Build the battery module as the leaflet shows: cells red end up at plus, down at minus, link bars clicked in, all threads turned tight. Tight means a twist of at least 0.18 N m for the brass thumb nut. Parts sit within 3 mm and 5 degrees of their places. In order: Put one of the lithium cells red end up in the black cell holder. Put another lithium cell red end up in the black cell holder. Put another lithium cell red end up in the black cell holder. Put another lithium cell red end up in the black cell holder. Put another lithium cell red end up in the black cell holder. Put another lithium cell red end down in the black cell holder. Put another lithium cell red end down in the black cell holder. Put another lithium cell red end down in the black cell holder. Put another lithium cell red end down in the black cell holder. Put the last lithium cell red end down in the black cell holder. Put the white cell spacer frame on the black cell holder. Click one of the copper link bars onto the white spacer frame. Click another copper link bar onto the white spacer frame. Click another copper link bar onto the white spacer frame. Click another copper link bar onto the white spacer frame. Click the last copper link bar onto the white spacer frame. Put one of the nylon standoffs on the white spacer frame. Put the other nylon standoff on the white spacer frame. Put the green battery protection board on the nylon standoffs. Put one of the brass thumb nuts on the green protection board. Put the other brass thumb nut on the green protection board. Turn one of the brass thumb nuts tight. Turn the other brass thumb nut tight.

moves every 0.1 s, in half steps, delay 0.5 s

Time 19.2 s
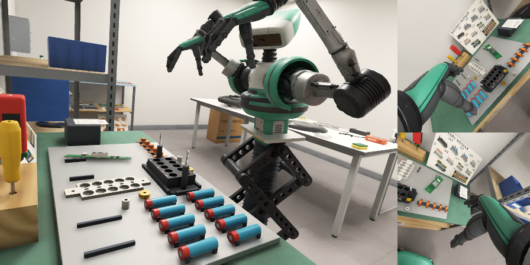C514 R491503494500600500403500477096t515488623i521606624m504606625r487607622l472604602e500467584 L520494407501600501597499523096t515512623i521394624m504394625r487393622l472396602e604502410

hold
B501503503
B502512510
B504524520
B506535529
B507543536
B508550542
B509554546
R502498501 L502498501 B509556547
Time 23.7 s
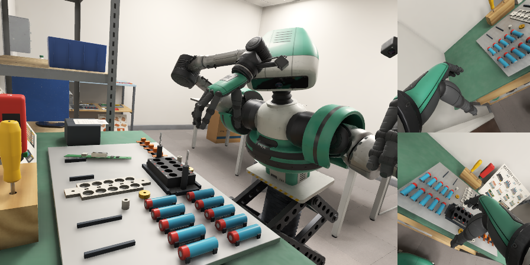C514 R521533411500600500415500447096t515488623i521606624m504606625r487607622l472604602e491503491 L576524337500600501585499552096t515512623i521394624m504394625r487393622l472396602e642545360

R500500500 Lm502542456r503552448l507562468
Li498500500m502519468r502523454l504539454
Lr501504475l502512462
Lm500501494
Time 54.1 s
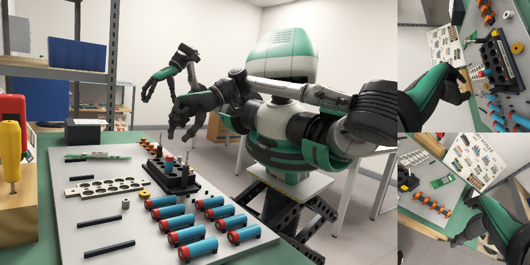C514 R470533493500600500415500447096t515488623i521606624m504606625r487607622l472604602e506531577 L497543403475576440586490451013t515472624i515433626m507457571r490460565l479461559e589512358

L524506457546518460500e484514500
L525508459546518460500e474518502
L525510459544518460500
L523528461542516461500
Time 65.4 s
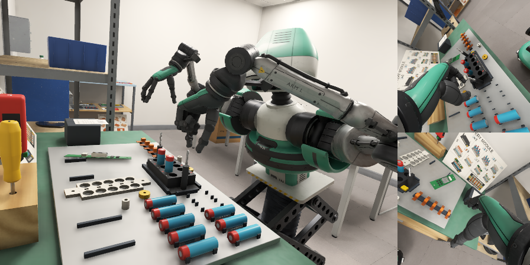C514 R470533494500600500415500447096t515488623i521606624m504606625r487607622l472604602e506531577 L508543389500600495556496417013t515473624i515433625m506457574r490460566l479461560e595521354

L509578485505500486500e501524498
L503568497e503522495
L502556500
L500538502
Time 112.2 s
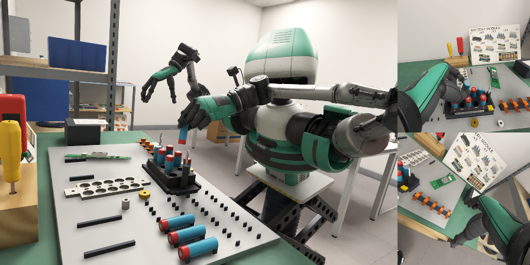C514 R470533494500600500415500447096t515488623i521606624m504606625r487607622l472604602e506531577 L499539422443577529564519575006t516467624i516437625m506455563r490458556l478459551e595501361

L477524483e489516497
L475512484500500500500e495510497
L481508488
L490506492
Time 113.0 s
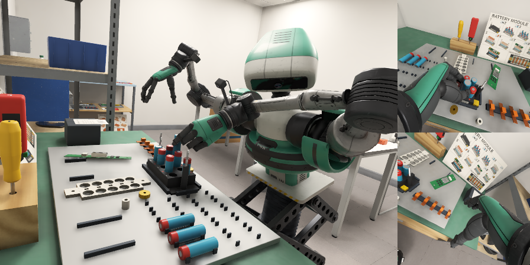C514 R470533494500600500415500447096t515488623i521606624m504606625r487607622l472604602e506531577 L494554426436569533547502588006t516467624i516437625m506455563r490458556l478459551e583505363

hold
L502500500502500500500t502486496i501514496
L502502500506500500500t502488496i501512496
L502502500506500500500t502489497i501511497
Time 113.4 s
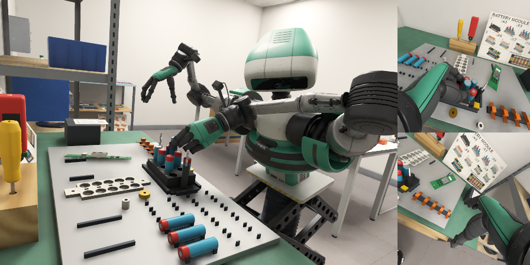C514 R470533494500600500415500447096t515488623i521606624m504606625r487607622l472604602e506531577 L493555425436569533547502588006t516467624i516437625m506455563r490458556l478459551e583505363

L502504500504500499500t502490497
L502506501t501491497i501510497
L500508502
L500508500i501509497
L500510500t500492498
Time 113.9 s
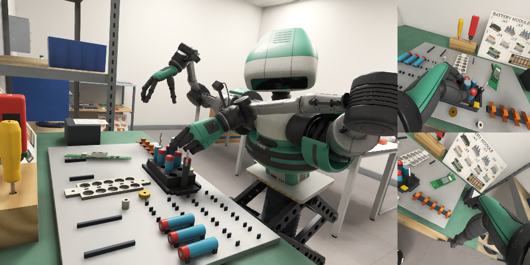C514 R470533494500600500415500447096t515488623i521606624m504606625r487607622l472604602e506531577 L493555425436568535547499588006t516467624i515437625m507455563r490458556l478459551e583506362

L500498500i501509498
hold
Lt499492498
hold
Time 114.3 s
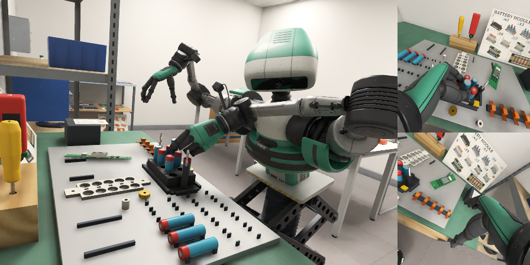C514 R470533494500600500415500447096t515488623i521606624m504606625r487607622l472604602e506531577 L493557425436568536547498588007t517467624i515437625m507455563r490458556l478459551e583507362

hold
hold
hold
L502498501497500505500
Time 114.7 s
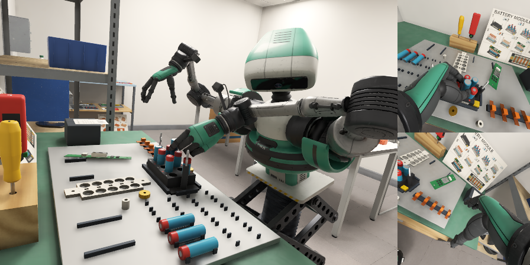C514 R470533494501600500415500447096t515488623i521606624m504606625r487607622l472604602e506531577 L493557425436568536547498588007t516468624i515436625m507455563r490458556l478459551e583507362

L502494501494500510500
L502494500496500507500
L500498500
L500502500
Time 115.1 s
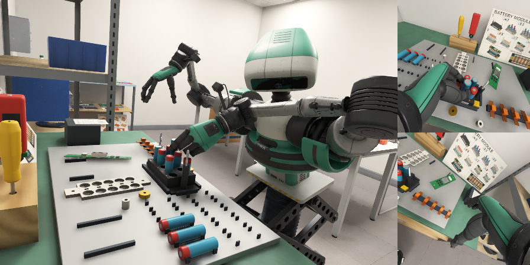C514 R470533494500600500415500447096t515488623i521606624m504606625r487607622l472604602e506531577 L493556425436568536547498588007t516468624i515436626m507455563r490458556l478459551e583507362

L500504502
L500506502
L500508500
L502508500
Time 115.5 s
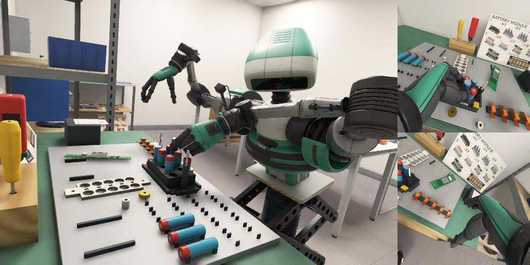C514 R470533494500600500415500447096t515488623i521606624m504606625r487607622l472604602e506531577 L493556425433566534547503588007t516468624i515436626m507455563r490458556l478459551e583507362

L502510500e497514495
L500508500e494522493
L500508500e495518495
L500510500e495514497
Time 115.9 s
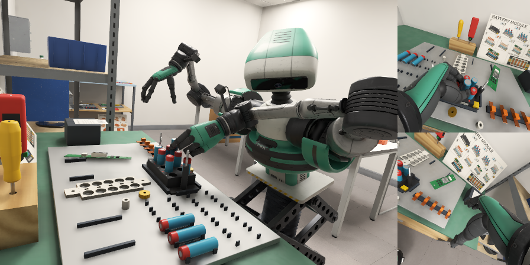C514 R470533494500600500415500447096t515488623i521606624m504606625r487607622l472604602e506531577 L493557425433566534547503588007t516468624i515436626m507455563r490458556l478459551e582508362

L500508502
L500506502496500491500
L500500500500500500500
hold
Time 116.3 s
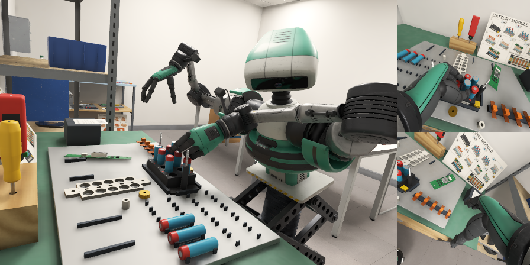C514 R470533494500600500415500447096t515488623i521606624m504606625r487607622l472604602e506531577 L493559425433566534547503588007t515468624i515436626m507455563r490458556l478459551e581512361

hold
hold
hold
hold
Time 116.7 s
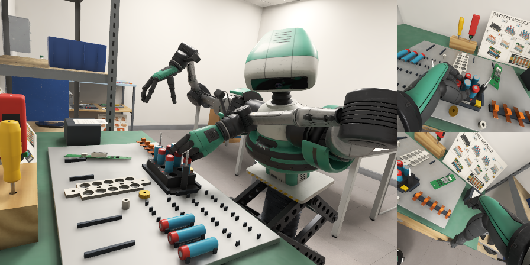C514 R470533494500600500415500447096t515488623i521606624m504606625r487607622l472604602e506531577 L493560425435568533547503588007t515468624i515436626m506455563r490458556l478459551e580512361

Lt500493498
Lt500497499i501504499
Lt500501500i500499500
hold
Lt500501500i499498500
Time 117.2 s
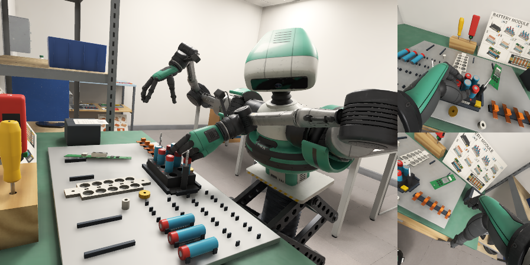C514 R470533494500600500415500447096t515488623i521606624m504606625r487607622l472604602e506531577 L493560425433566534547503588007t515468624i515436626m506455563r490458556l478459551e581513361

Lt501502500i500498500
Lt500503500i500498500
Lt500502500i500499500
L500498500
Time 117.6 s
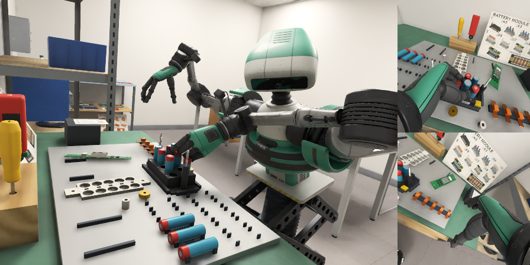C514 R470533494500600500415500447096t515488623i521606624m504606625r487607622l472604602e506531577 L493560425433566534547503588009t515469624i515435626m506455563r490458556l478459551e581513361

L500482500
L500460500
L500434500t500501500m500502503r500500503l500501502e520468505
L500414498m500501503r500501504l501502505e526462506
L502414485487510499500m500501507r501503504l500501504e543472498
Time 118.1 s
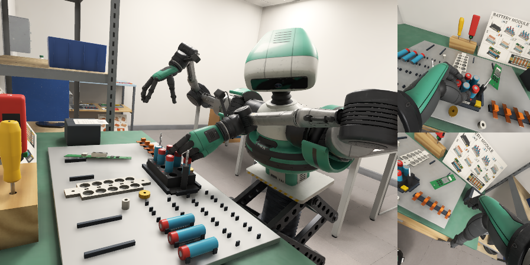C514 R470533494500600500415500447096t515488623i521606624m504606625r487607622l472604602e506531577 L493560425433566534547503588013t515472624i515433626m506455563r490458556l478459551e581513361

L506430467470524497500i500501500m500499505r500501505e561488487
L507458453458534498500m500500504l500500502e571506478
L510488448454538497500m500500502r500500504e570520476
L510508448451540496500m500500502r500500502e568528477
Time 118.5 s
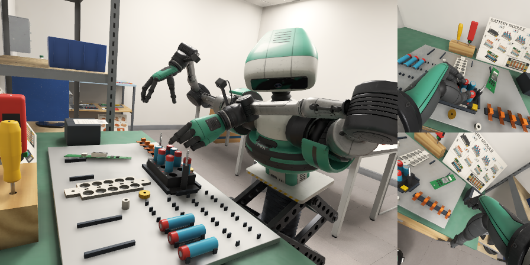C514 R470533494500600500415500447096t515488623i521606624m504606625r487607622l472604602e506531577 L493547425433566534547503588013t515472624i515433626m507456565r490458559l478460553e585507362

L510514448451540496500m500500502r500500502l501500502e564530482
L509514446452540498500m500500502r500500502e559532487
L509514446452540498500m500500502e557528490
L512516448451540496500m500500502l500500501
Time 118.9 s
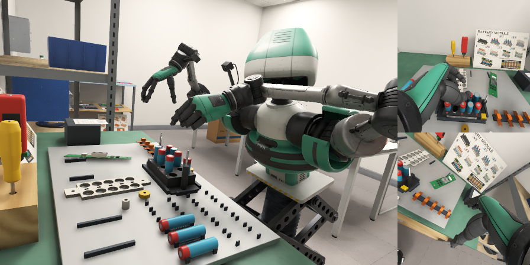C514 R470533494500600500415500447096t515488623i521606624m504606625r487607622l472604602e506531577 L495538416442576529566524571013t515472624i515433626m507456570r490459563l478460557e599507358

L510514450451540496500
L510514450451540496500
L510516448451540496500
L512516448450540498500
